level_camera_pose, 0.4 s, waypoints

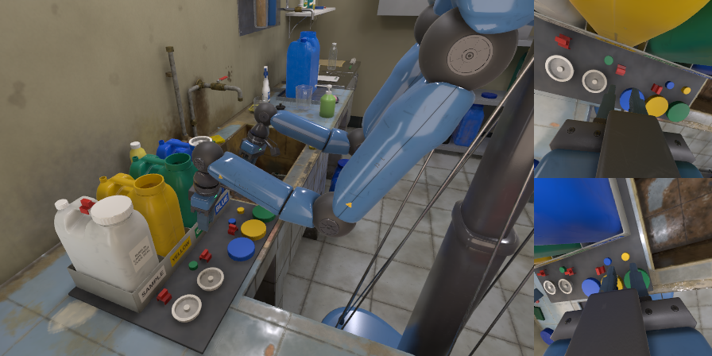R -85 547 908, -34 94 -7, 47 23 85, 25. L -179 551 644, -16 98 10, 25 -6 97, 27. Base. Camera 1039, -1 53 85, 100 1 0
R479637477466594493547523585025 L455638411484598510525494597027 B500500500

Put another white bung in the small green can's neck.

L457664392481598506527500596027
